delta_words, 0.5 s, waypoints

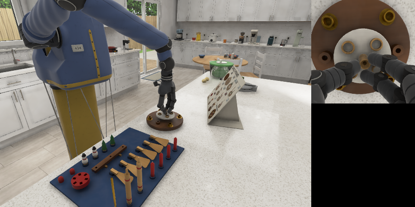R 63 447 898, 2 100 6, 66 -6 75, 3, tips 0 -15 176, 15 16 179, -15 6 176. Base. Camera 530, 0 42 91, 100 0 0

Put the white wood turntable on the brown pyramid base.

R left 5 down 7 tipaway 1 ccw 2 tipright 2 close 3t500507497i500491497m500501500 B500500500
